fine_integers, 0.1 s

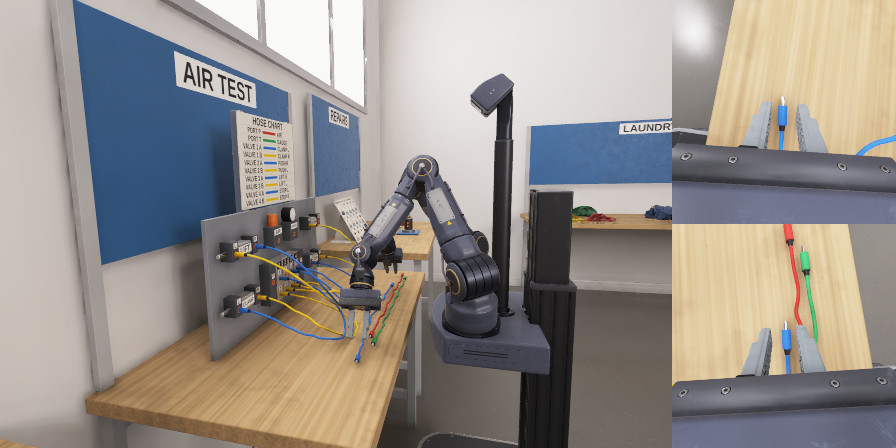R 373 -369 74, -2 -57 -82, -100 3 0, 26. L 352 318 73, -4 57 -82, 100 8 0, 26. Base. Camera 98 1299 511, 30 -95 -14, -96 -29 -3
37253,-36865,7404,18372,-18990,5737,2586,35203,31768,7294,-17926,-19342,-5656,2606,0,0,0

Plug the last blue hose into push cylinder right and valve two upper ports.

37057,-36891,4130,18188,-19124,5665,2586,34897,32087,4130,-17722,-19481,-5603,2606,6,-2,0
